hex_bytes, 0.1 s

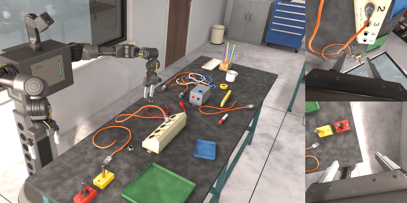R -420 801 928, 0 100 0, -55 0 -84, 110. L 13 870 1543, -10 69 -71, 55 -56 -62, 54. Base. Camera 1091, 2 51 86, 100 -4 0

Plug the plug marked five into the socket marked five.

8008008008008008000008008008008008008008187158017E2
